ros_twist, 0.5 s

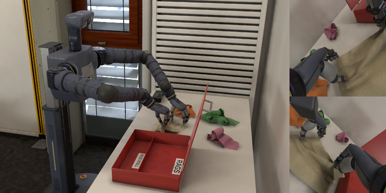R 568 29 891, 14 5 -99, 95 29 15, 0, tips 13 36 125, 17 49 125, 4 46 125, -12 47 122, -28 49 110. L 611 192 838, 2 -1 -100, -96 29 -3, 70, tips 15 -4 124, 21 -89 125, 4 -89 125, -12 -89 122, -28 -92 108. Base. Camera 1031 -1624 1747, -31 87 -38, 94 33 0

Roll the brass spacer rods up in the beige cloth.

right_twist: {linear: {x: 0.000, y: 0.000, z: 0.000}, angular: {x: 0.00, y: 0.00, z: 0.00}}
right_gripper: {position: 0.000}
right_thumb: {thumb_x: 0.000, thumb_y: 0.000, thumb_z: 0.000}
right_index: {index_x: 0.000, index_y: 0.000, index_z: 0.000}
right_middle: {middle_x: 0.000, middle_y: 0.000, middle_z: 0.000}
right_ring: {ring_x: 0.000, ring_y: 0.000, ring_z: 0.000}
right_little: {little_x: 0.000, little_y: 0.000, little_z: 0.000}
left_twist: {linear: {x: 0.002, y: -0.010, z: -0.038}, angular: {x: 0.00, y: 0.00, z: -0.09}}
left_gripper: {position: 0.070}
left_thumb: {thumb_x: 0.000, thumb_y: 0.000, thumb_z: 0.000}
left_index: {index_x: 0.000, index_y: 0.000, index_z: 0.000}
left_middle: {middle_x: 0.000, middle_y: 0.000, middle_z: 0.000}
left_ring: {ring_x: 0.000, ring_y: 0.000, ring_z: 0.000}
left_little: {little_x: 0.000, little_y: 0.000, little_z: 0.000}
cmd_vel: {linear: {x: 0.000, y: 0.000}, angular: {z: 0.000}}
